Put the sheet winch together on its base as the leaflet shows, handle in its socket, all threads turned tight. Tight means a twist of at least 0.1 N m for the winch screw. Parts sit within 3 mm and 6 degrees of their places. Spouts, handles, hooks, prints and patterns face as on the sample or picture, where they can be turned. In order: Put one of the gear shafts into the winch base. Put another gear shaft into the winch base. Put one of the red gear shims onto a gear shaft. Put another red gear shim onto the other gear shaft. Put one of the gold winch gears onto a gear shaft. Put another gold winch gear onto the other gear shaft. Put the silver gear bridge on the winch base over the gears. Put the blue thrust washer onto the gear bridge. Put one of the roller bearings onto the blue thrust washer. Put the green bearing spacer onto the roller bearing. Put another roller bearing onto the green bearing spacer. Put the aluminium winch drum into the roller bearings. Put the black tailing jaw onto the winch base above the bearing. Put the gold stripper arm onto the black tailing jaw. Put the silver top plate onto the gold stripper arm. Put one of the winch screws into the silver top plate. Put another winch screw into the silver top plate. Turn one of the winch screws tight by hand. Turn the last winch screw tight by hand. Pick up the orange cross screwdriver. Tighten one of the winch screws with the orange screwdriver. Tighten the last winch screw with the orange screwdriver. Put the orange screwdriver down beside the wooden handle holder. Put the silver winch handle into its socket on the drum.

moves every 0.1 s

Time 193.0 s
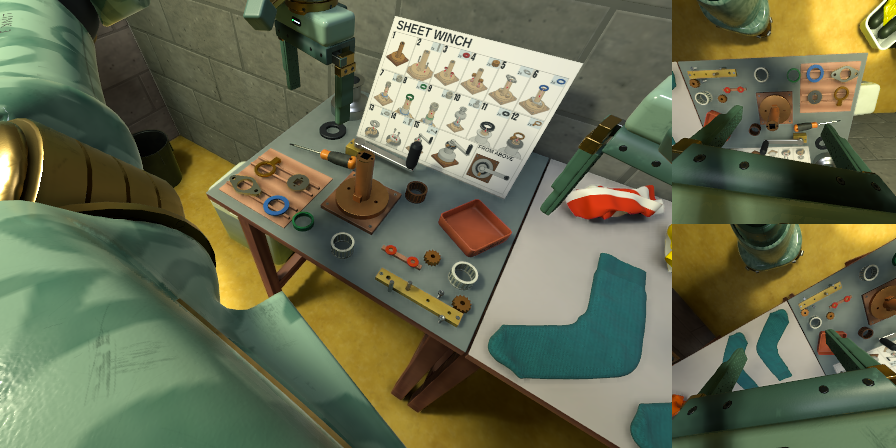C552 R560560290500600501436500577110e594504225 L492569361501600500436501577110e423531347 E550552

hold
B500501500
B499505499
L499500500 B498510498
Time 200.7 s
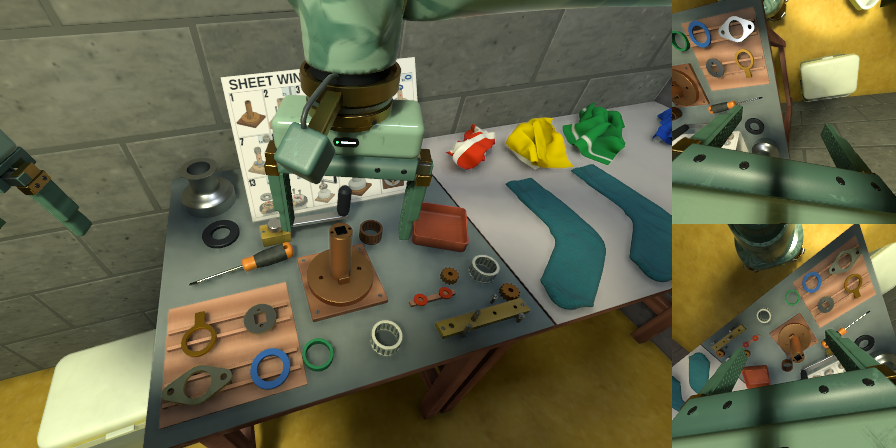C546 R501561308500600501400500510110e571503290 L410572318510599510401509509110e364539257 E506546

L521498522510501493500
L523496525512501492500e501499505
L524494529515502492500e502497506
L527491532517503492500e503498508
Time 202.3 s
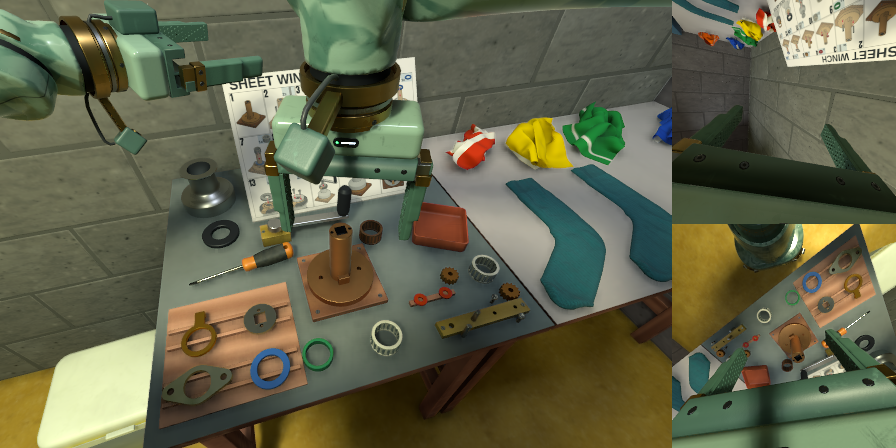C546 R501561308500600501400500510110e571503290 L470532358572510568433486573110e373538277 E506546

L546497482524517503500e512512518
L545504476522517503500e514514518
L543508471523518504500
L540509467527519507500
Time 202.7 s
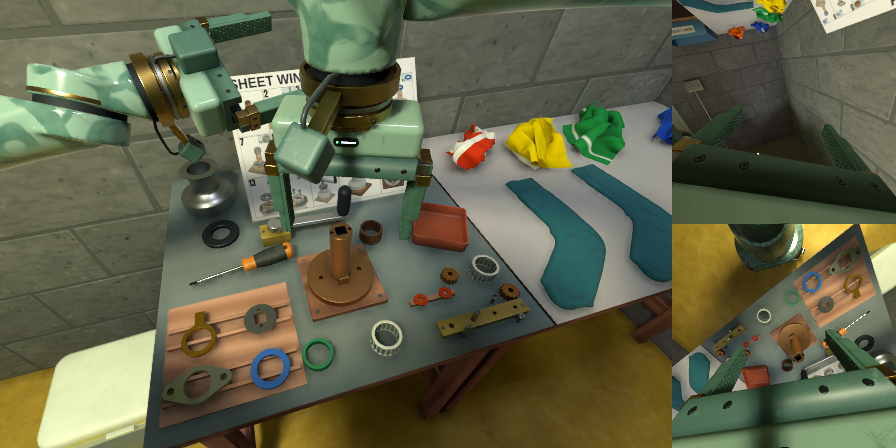C546 R501561309500600501400500510110e571503290 L489534348588494548455456578110e379544285 E506546

L530507468537517513500
L517505474550514519500
L504503482557512521500
L495503489557509521500
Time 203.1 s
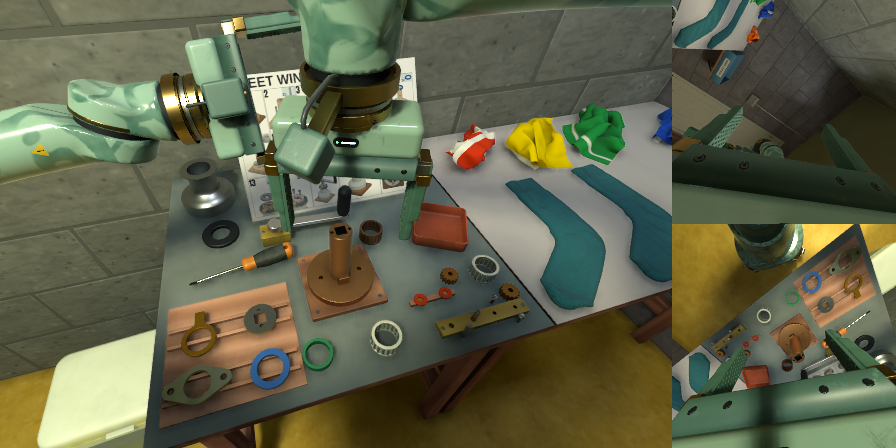C546 R501561309500600501400500510110e571503290 L497536337597494521486407535110e382542288 E506546

L490505494554508520500e497485497
L488507496551509519500e498483497
L487510496548510519500e496484495
L487514495546511519500e499486497
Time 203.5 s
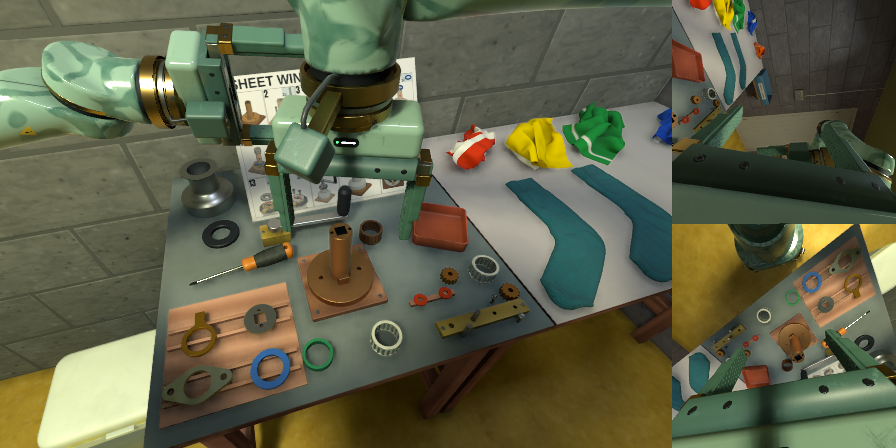C546 R501561309500600501400500510110e571503290 L492540335599510509513410459110e380536286 E506546

L487520494543514520500e500486498
L487525492540517521500e501486499
L487531490536520522500
L486534490531521522500
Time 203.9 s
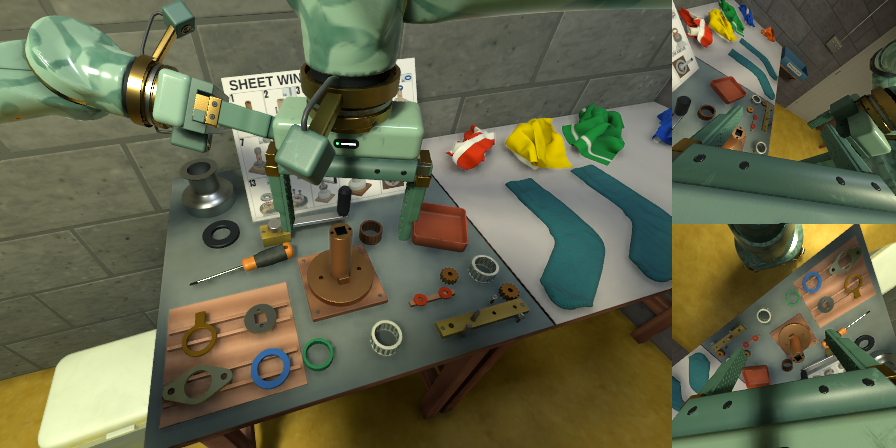C546 R501562309500600501400500510110e571503290 L486551332593537499516456412110e380531286 E506546

L485535490525520521500
L483534490520519519500
L482532491516518518500
L482528493512516516500
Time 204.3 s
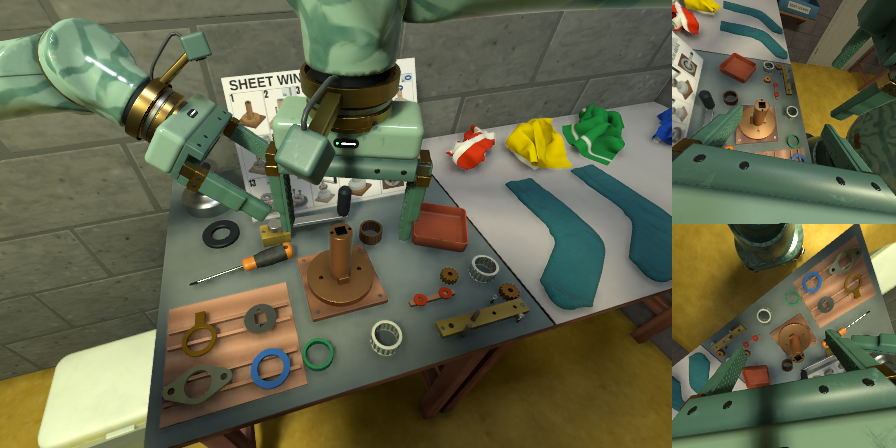C546 R501562309500600501400500510110e571503290 L479566328577563490496490401110e382529287 E506546

L483525494509514514500e503499503
L484521494507512513500e502503503
L486517495505510511500
L488513497504508509500
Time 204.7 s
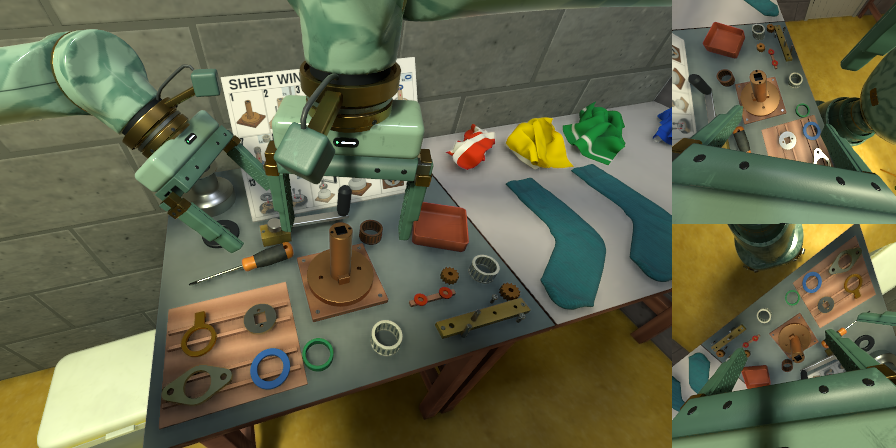C546 R501561308500600501400500510110e571503290 L472575326561578485479499402110e383529288 E506546

L491509498503505506500
L495505498502503504500
L497502498
L499500499500501501500
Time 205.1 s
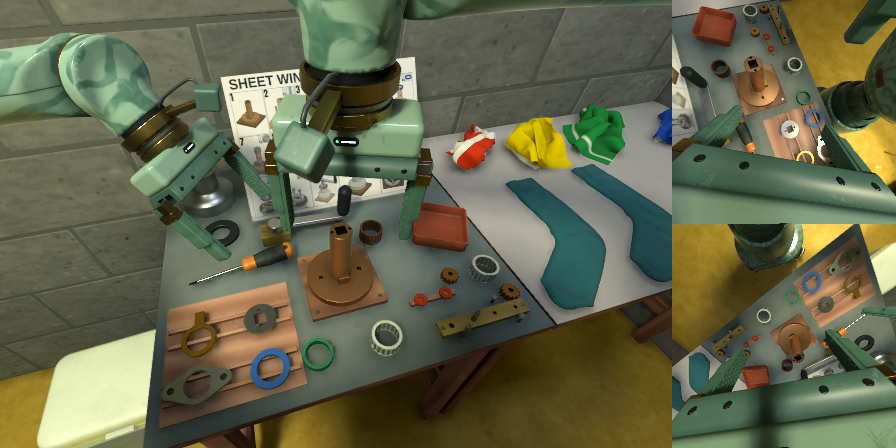C546 R501561308500600501400500510110e571503290 L469578325555582485473500404110e383528288 E506546

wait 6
L501499499
hold
L500499499
hold
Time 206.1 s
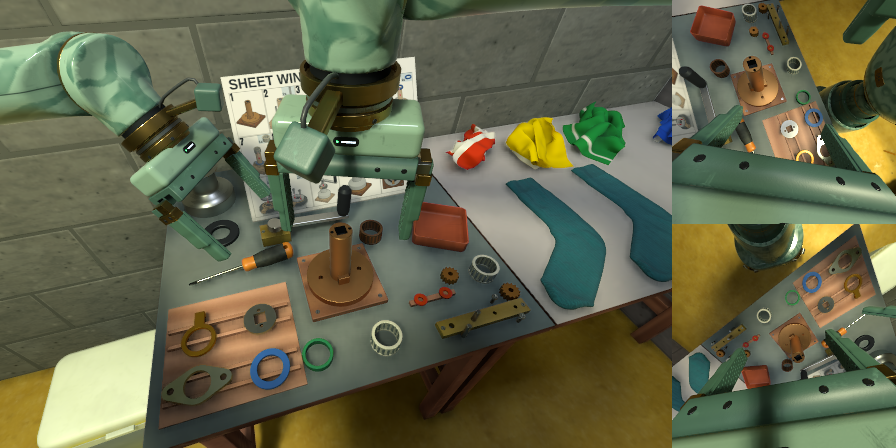C546 R501561308500600501400500510110e571503290 L469578325555582484473500404110e383528288 E506546

R500500499500500500460
R503502500499502500460
R508505500498504500460
R515510501496507501460
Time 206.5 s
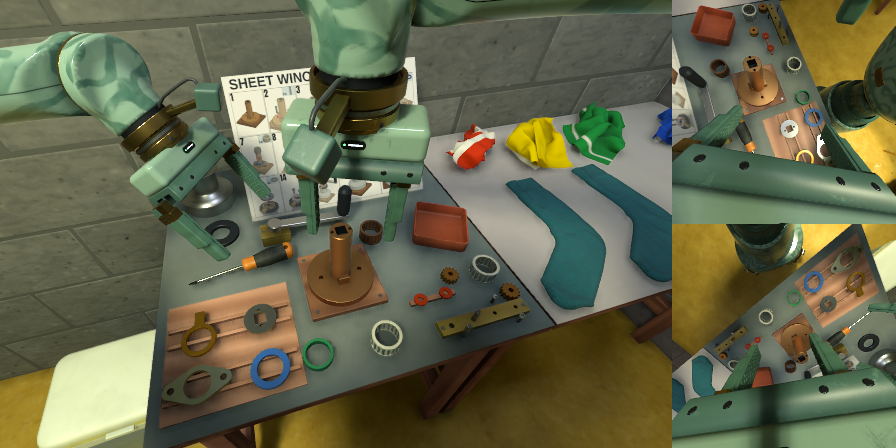C546 R502562309500600499401500512068e573504290 L469578325555582484473500404110e383528288 E506546

R521514501495511501460
R527518502493514502485
R530520502492515502500
R531522502492516502500
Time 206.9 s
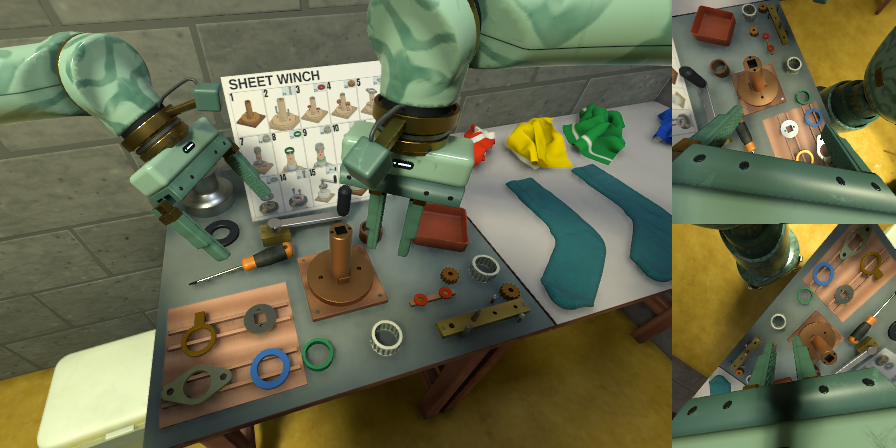C546 R515571310495599488406499534024e583511290 L469578325555582484473500404110e383528288 E506546

R530522503492516503500
R530521503492516504500
R530521502493516504500
R530521503493516504500
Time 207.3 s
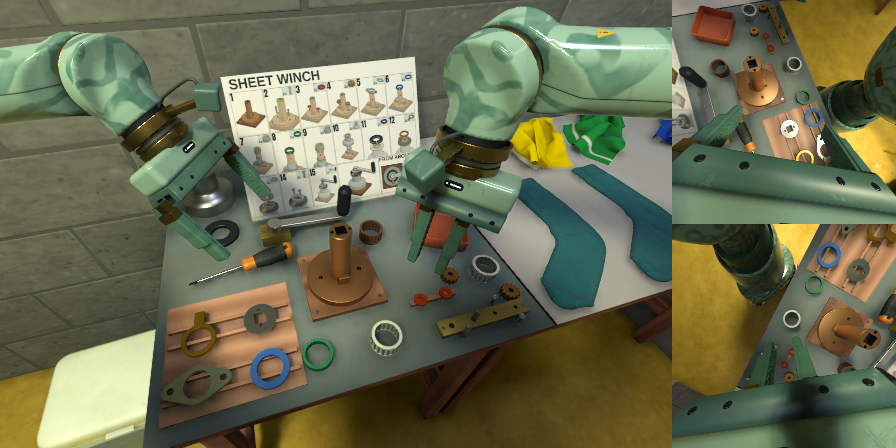C546 R528581311485597480417499556024e597520287 L469578325555582484473500404110e383528288 E506546

R529521504493516505500
R529521504494516505500
R530521504494516505500
R529521504494516506500
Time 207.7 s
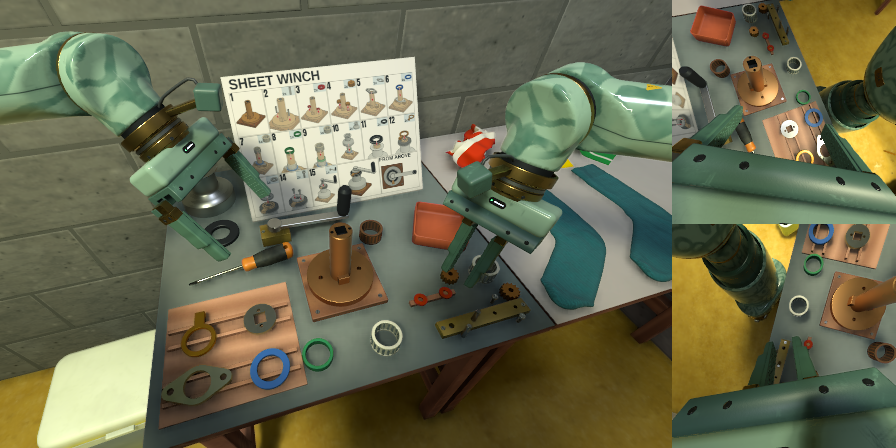C546 R541590314472593475433499575024e609530281 L469578325555582484473500404110e383528288 E506546

R529521504495516506500
R529520505496516506500
R529520505496516507500
R528522505496516507500
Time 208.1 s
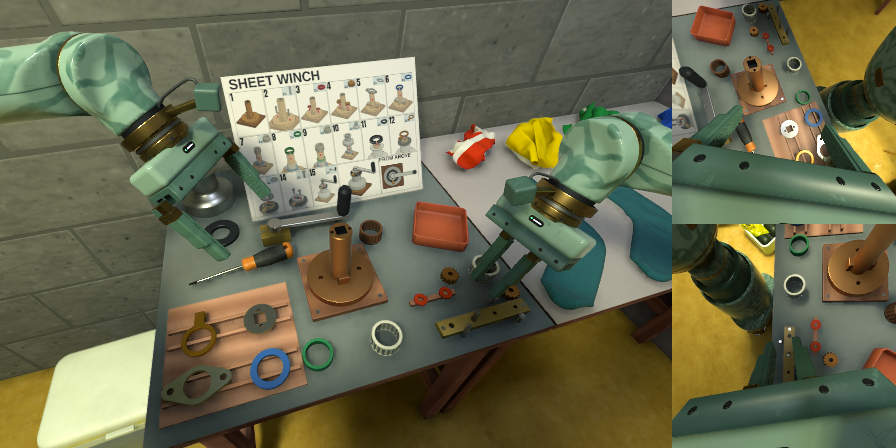C546 R552598316458588477451499587024e619538272 L469578325555582484473500404110e383528288 E506546

R527523506496516507500
R521524505498513506500
R514524502499510505500
R505520500499506503500
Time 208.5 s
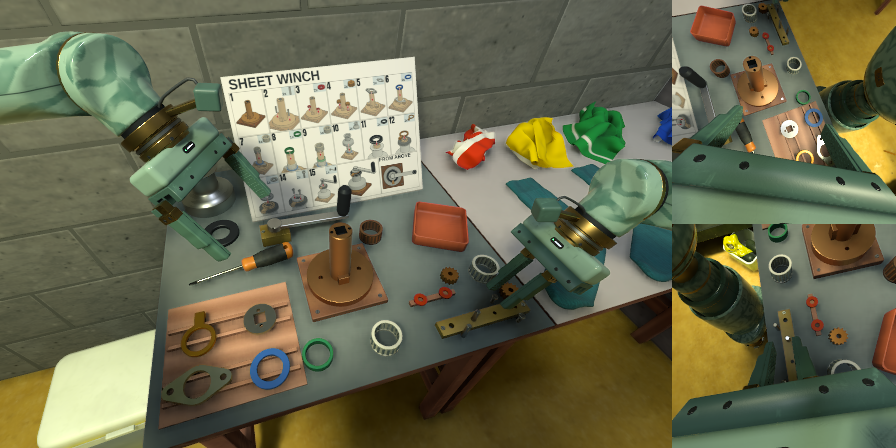C546 R561610318445582483470499595024e624546265 L469578325555582484473500404110e383528288 E506546

R498514499
R497508499
hold
hold
R499499499
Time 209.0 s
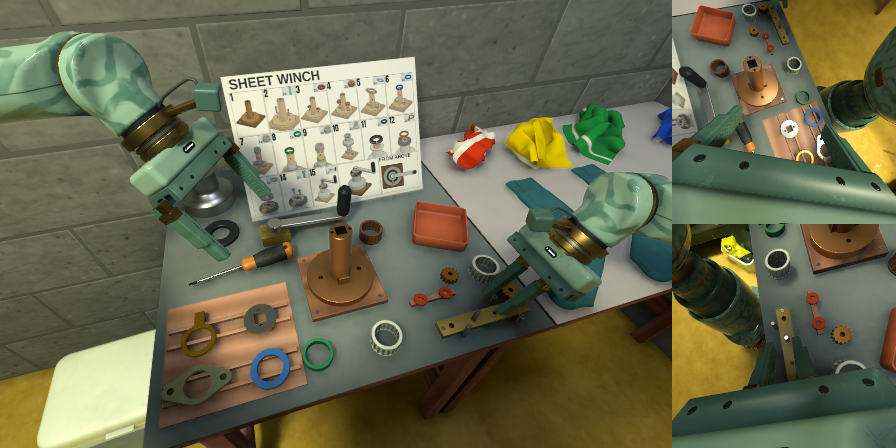C546 R561613318445582484471499596024e624548265 L469578325555582484473500404110e383528288 E506546

hold
hold
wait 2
R497502499
R494505499501501500500
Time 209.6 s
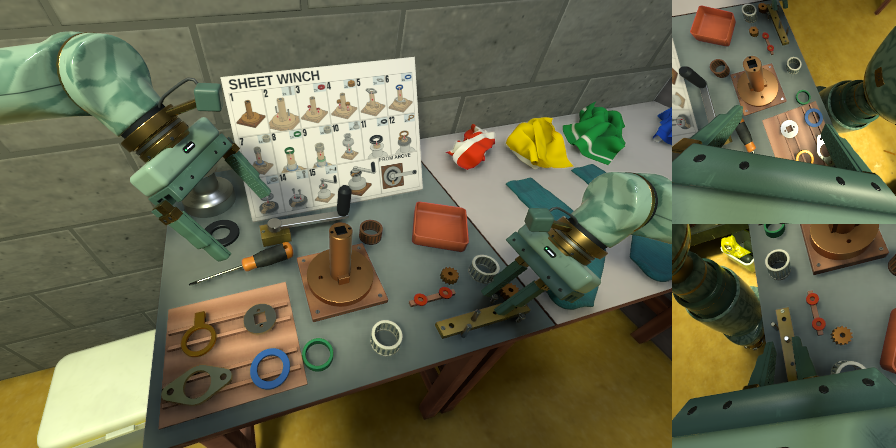C546 R560613318445582484471499596024e624548265 L469578325555582484473500404110e383528288 E506546

R491510499
R491514499
R494515499
R498513499
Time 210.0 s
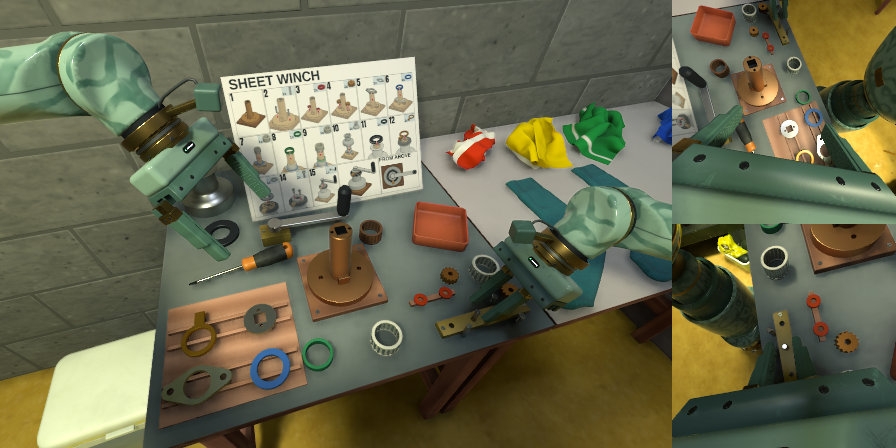C546 R557619317445582484471499596024e622551266 L469578325555582484473500404110e383528288 E506546

R500509499
R500506499
hold
hold
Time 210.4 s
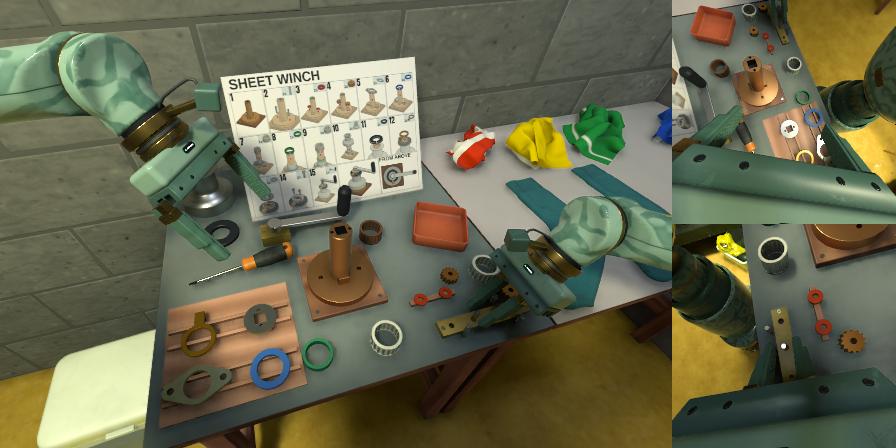C546 R557622317445582485471499596024e622552267 L469578325555582484473500404110e383528288 E506546

hold
hold
hold
R500499499
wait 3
R500499500500500500482
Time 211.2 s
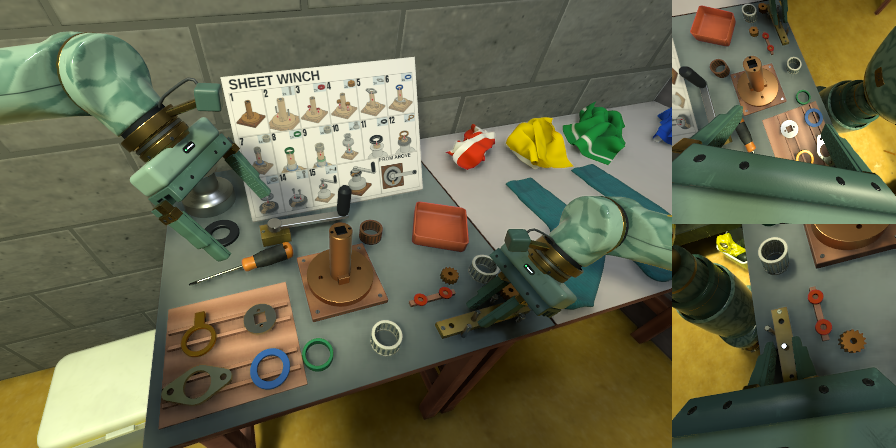C546 R557622317445582485472499596023e622552266 L469578325555582484473500404110e383528288 E506546

hold
hold
hold
R500497499
R500492499
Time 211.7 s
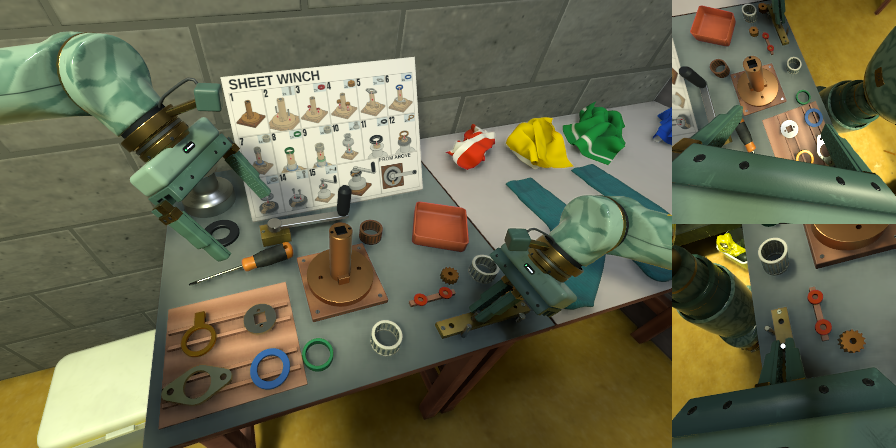C546 R557621317445582485472499596007e622552266 L469578325555582484473500404110e383528288 E506546

R499485500e501490500
R497478501
R491477505
R481481510
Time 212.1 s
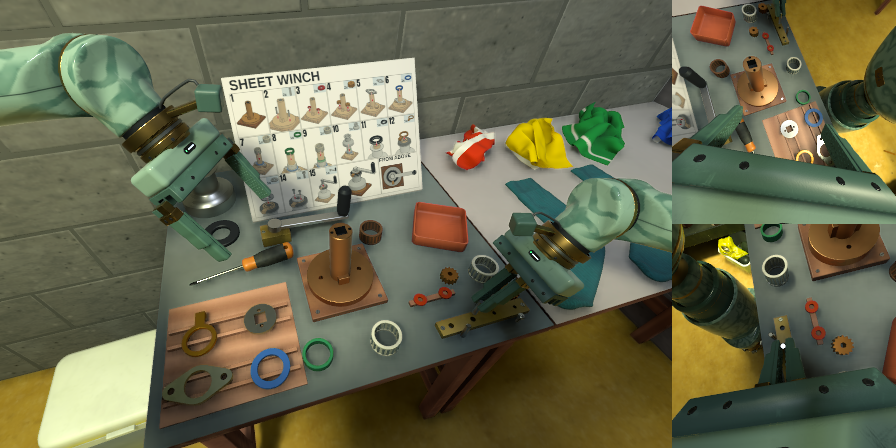C546 R555614318445582485472499596007e622548267 L469578325555582484473500404110e383528288 E506546

R470487515
R462491519
R457494521
R456494522
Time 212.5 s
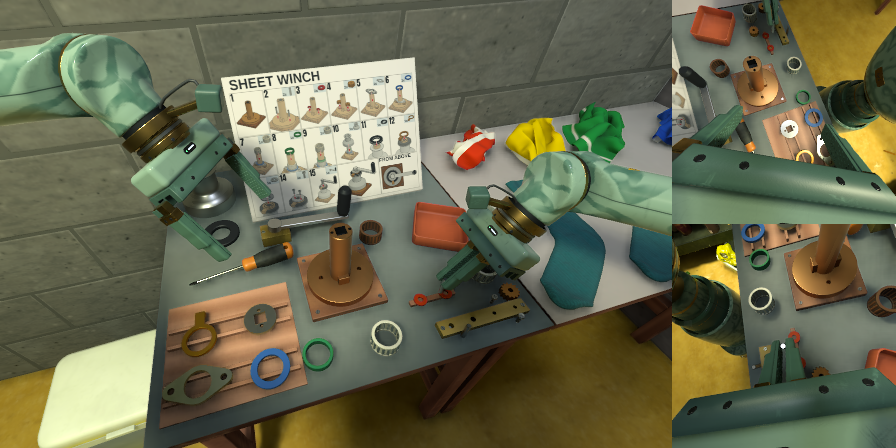C546 R539609326445582484471499596007e613548278 L469578325555582484473500404110e383528288 E506546

R456494522
R456494523
R457495522
R460496520
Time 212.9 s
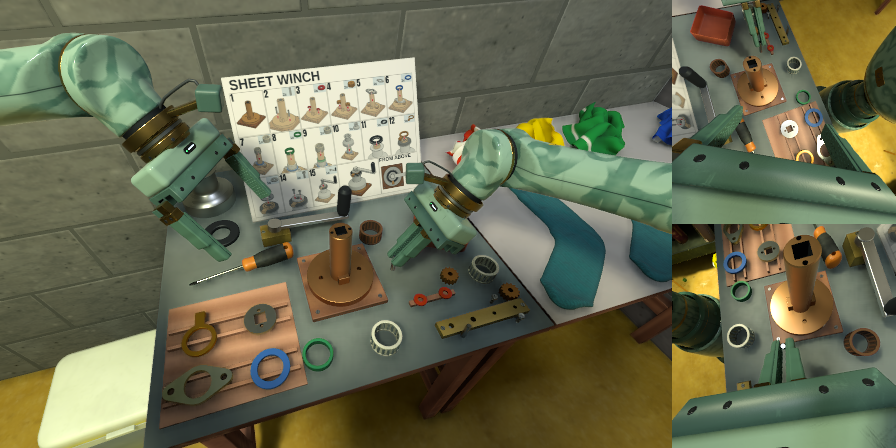C546 R523607335445582484471499596007e597549290 L469578325555582484473500404110e383528288 E506546

R468502516
R478509511
R488514506
R495514503
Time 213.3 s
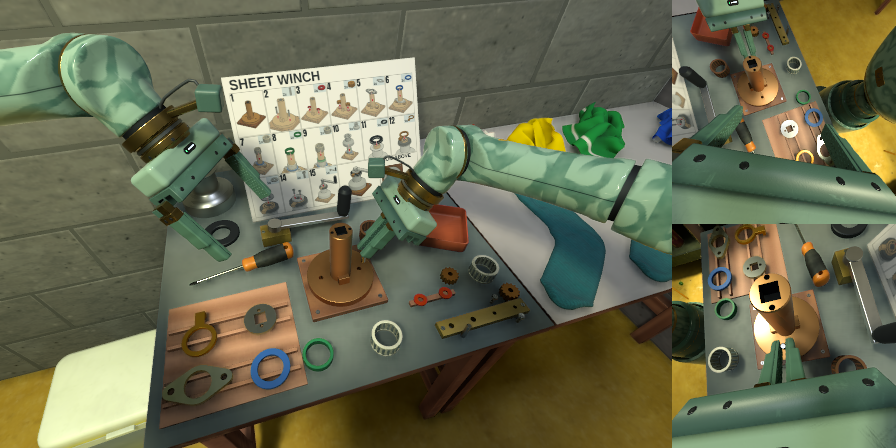C546 R510610341445582484471499596007e586551294 L469578325555582484473500404110e383528288 E506546

R499510500
hold
hold
R500500500
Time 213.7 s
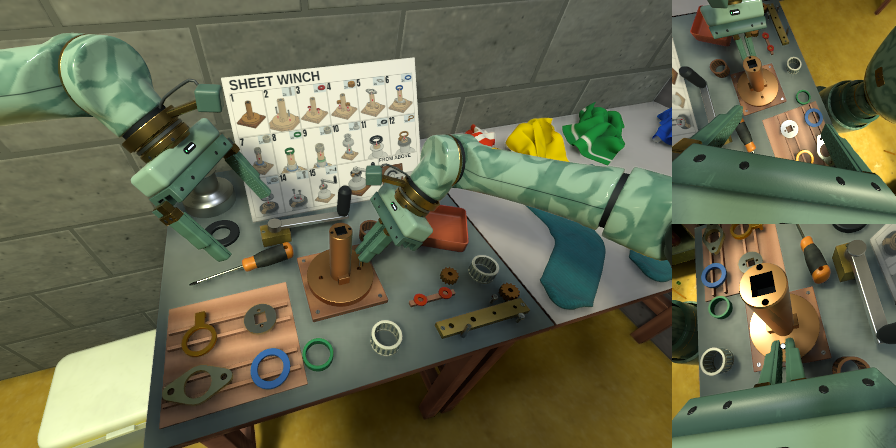C546 R509613341444582485472499596007e585553294 L469578325555582484473500404110e383528288 E506546

R500500500
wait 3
R500500499
R499501499
R498503499
R498504499
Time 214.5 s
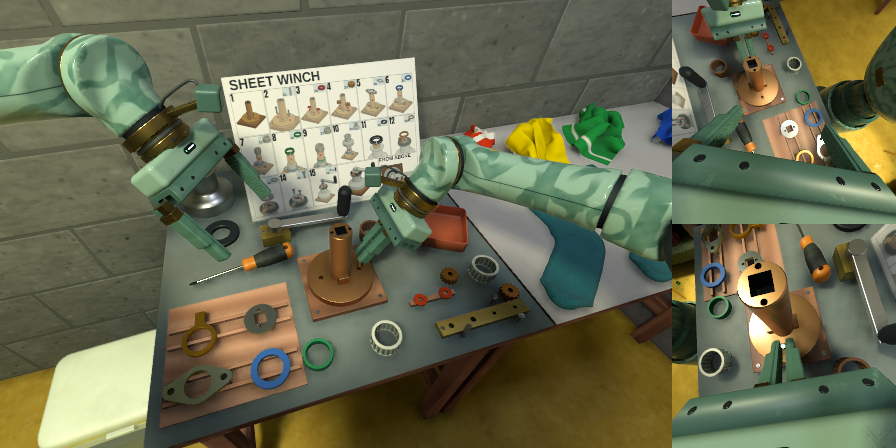C546 R509614341444582485472499596007e585553295 L469578325555582484473500404110e383528288 E506546

R498504499500500499500
R499504500
R500504500
R500505499
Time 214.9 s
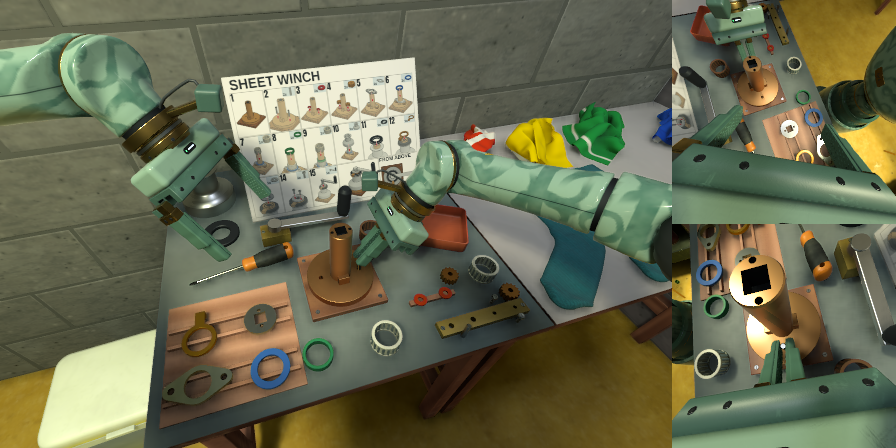C546 R508616341445582484472499596007e584554295 L469578325555582484473500404110e383528288 E506546

R500504499
R500504500
R500504500
R500503499
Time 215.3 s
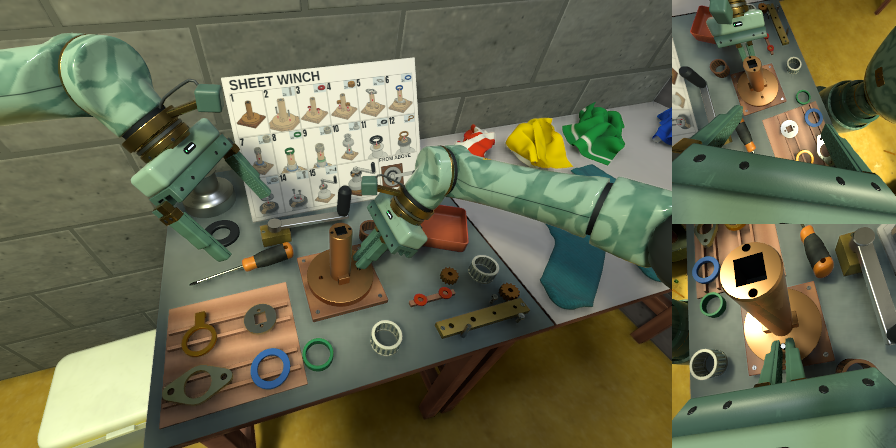C546 R508618341445582484472499596007e583556295 L469578325555582484473500404110e383528288 E506546

R500503499
hold
R500500499
hold
hold
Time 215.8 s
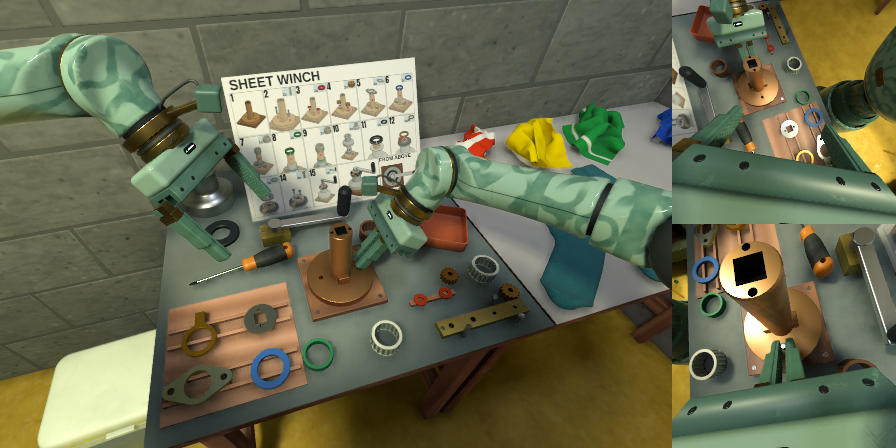C546 R508618341445582484472499596007e583556295 L469578325555582484473500404110e383528288 E506546

hold
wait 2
R500500499500500500510
hold
hold
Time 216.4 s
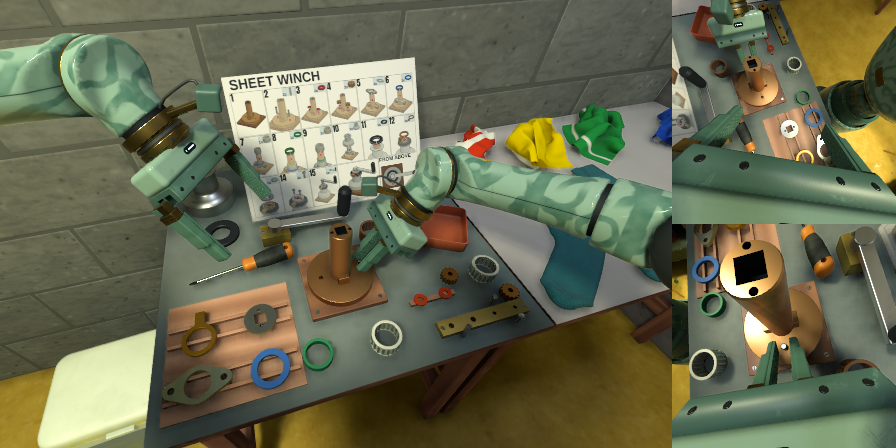C546 R508618341445582484472499596017e583556295 L469578325555582484473500404110e383528288 E506546

hold
R501497500
R503492501
R506486501 L502500499500500500460
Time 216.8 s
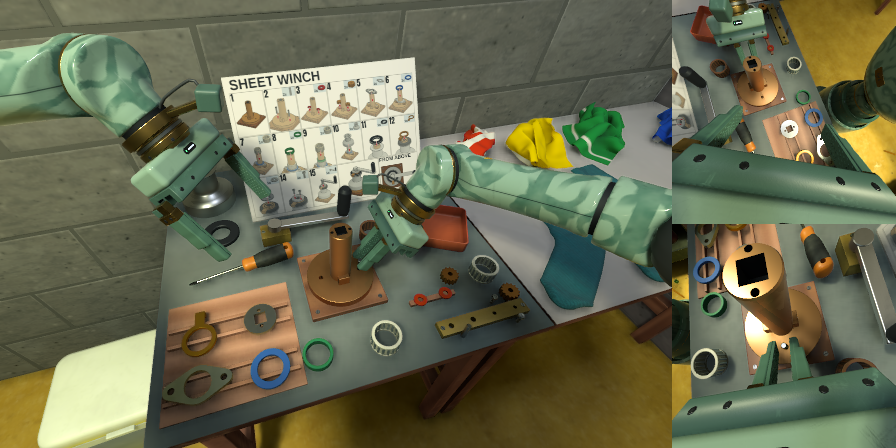C546 R509617341445582484472499596017e584555295 L469578325555582484473500404110e383528288 E506546

R511480501 L506502498500499500460
R517476500 L513504496500497500460
R525477495499501500500 L523507494500495500460
R535480491499502500500 L532511493500494500471
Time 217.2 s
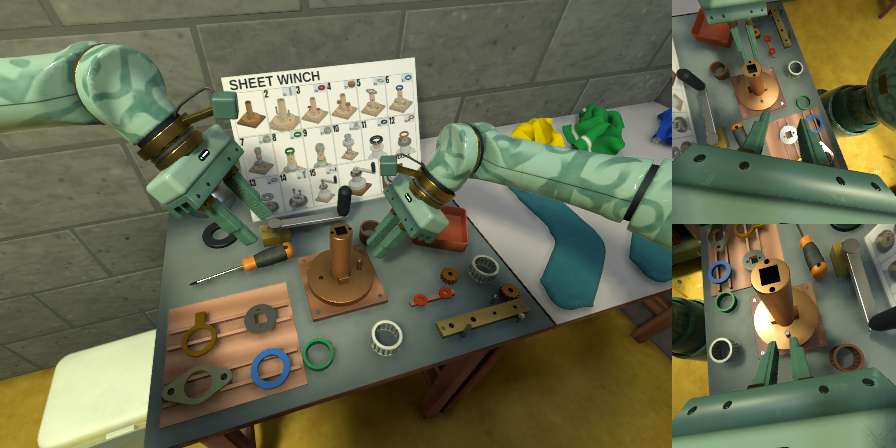C546 R516608341445582485472499596017e591550293 L475580324556582487477500403030e385528290 E506546

R543484486500503501500 L540514491500492500500
R548487483500504501500 L546515489500490500500
R550487481500504500500 L549516488500490499500e529498521
R550487481499503500500 L549517488501490499500
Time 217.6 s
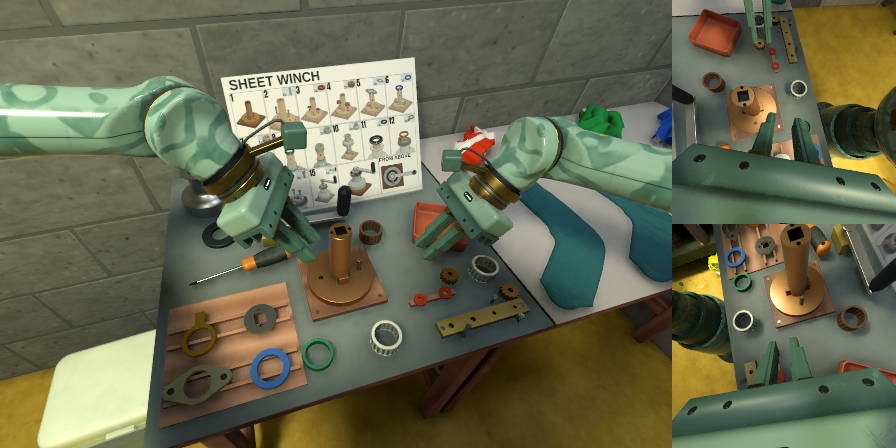C546 R536602334444582488478499598017e609546282 L494587320557582494490499401024e396529299 E506546

R549488482499503500500 L549517489501489499500
R549488482499503500500 L549517489500489499500
R550488482500503500500 L549517488500490500500
R550488482500503500500 L549517488500490500500
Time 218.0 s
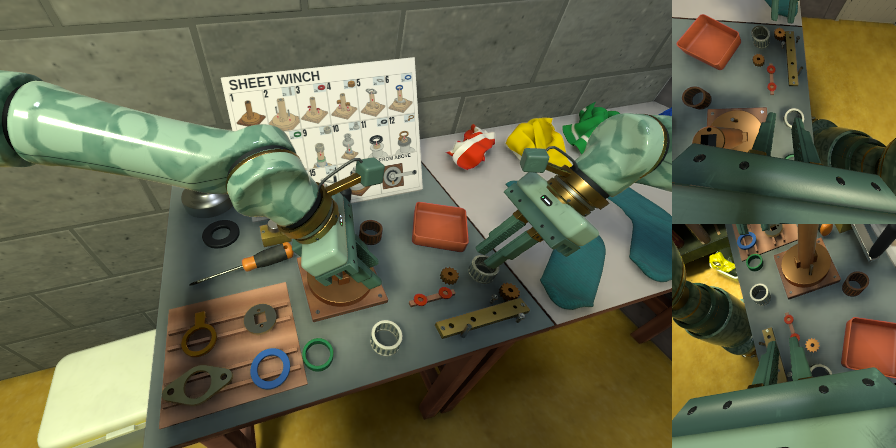C546 R558596327443582491483499599017e623543267 L515595315557582503505499400024e415528308 E506546

R550488481500503500500 L549517489500489499500
R550488482499503500500 L548518490500489499500
R549488482499503500500e515492468 L547518490501490500500e552514506
R547489483500503500500e512492470 L544519491501491500500e550515502
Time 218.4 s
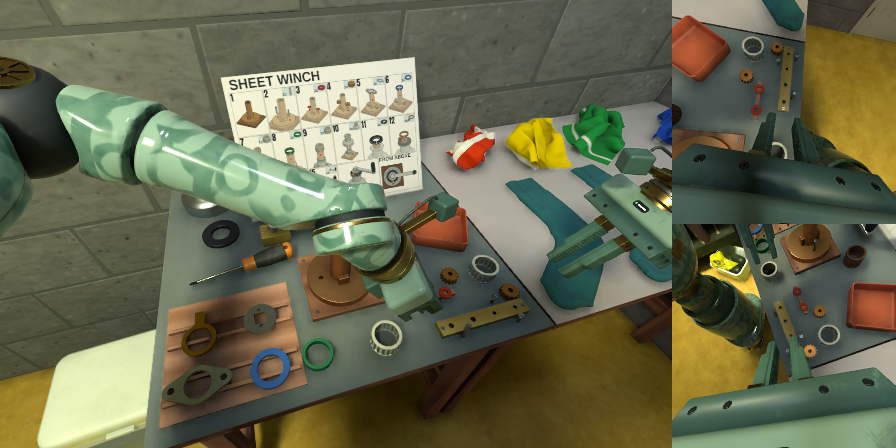C546 R580591319443582494488499599017e631540252 L536603311556582511520499402024e437534312 E506546

R541490485500503500500 L536520494501493500500
R533492487499503499500 L526520497500495500500
R524495491 L515517500
R514497495 L507512502
